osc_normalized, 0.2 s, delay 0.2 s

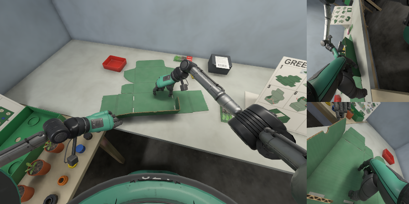R 550 -37 17, 3 1 -100, 8 100 1, 46, tips 16 5 124, 15 88 125, 6 44 69, -10 41 61, -21 40 56. L 346 202 46, 49 6 -87, -22 97 -6, 47, tips 15 -4 124, 15 -90 125, 6 -43 75, -10 -40 66, -21 -39 59. Base. Head 1 51. Camera 101 2 569, 58 2 -81, 2 -100 0

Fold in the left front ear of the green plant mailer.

[0.000, 0.000, 0.000, 0.000, 0.000, 0.000, 0.00, -0.002, -0.006, 0.005, 0.000, 0.000, 0.000, 0.000, 0.000, 0.000, 0.000, 0.000, 0.000, 0.000, 0.000, 0.000, 0.126, 0.029, 0.017, -0.119, -0.021, 0.123, 0.01, 0.000, 0.000, 0.000, 0.000, 0.000, 0.000, 0.000, 0.000, 0.000, 0.000, 0.000, 0.000, 0.000, 0.000, 0.000, 0.000, 0.000, 0.000, 0.000, 0.000]
